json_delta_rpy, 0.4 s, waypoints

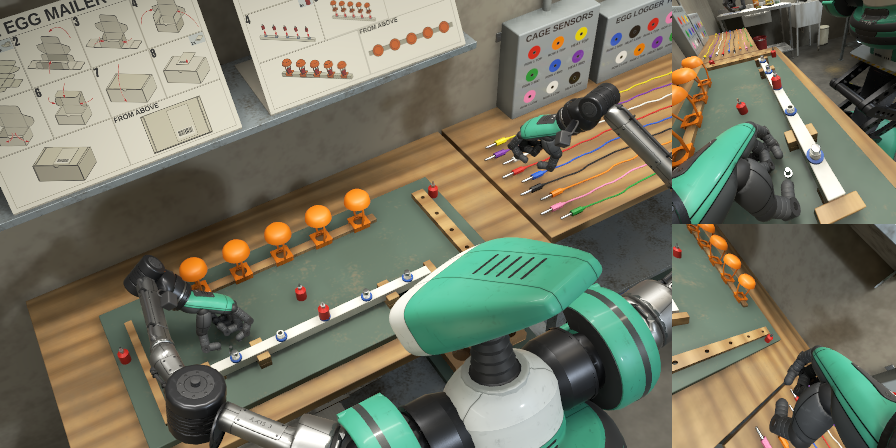R 531 -397 183, 1 1 -100, 90 43 1, 10, tips 17 30 106, 18 65 108, 6 44 74, -10 40 66, -21 39 60. L 545 301 40, -46 3 -89, 1 100 3, 18, tips 16 -23 107, 17 -69 108, 6 -44 74, -10 -40 66, -22 -39 60. Base. Camera -423 447 1306, 65 -27 -71, -46 -88 -9

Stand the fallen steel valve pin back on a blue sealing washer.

{"right": {"position": {"x": 0.0, "y": 0.2, "z": 0.1}, "thumb": {"thumb_x": 0.0, "thumb_y": -0.1, "thumb_z": 0.1}, "index": {"index_x": 0.5, "index_y": -0.9, "index_z": 0.0}, "middle": {"middle_x": 0.0, "middle_y": 0.1, "middle_z": -0.2}, "ring": {"ring_x": 0.0, "ring_y": -0.1, "ring_z": -0.7}, "little": {"little_x": 0.3, "little_y": -0.1, "little_z": 0.0}}, "left": {"position": {"x": -0.5, "y": -0.3, "z": -1.2}, "rotation": {"roll": 0.1, "pitch": 0.1, "yaw": 0.1}, "grip": 0.13, "thumb": {"thumb_x": 0.5, "thumb_y": -4.0, "thumb_z": -1.0}, "index": {"index_x": 1.2, "index_y": 7.3, "index_z": -2.3}, "middle": {"middle_x": 0.0, "middle_y": 0.0, "middle_z": -3.0}, "ring": {"ring_x": 0.0, "ring_y": 0.0, "ring_z": -3.0}, "little": {"little_x": 1.0, "little_y": 0.0, "little_z": -3.0}}}
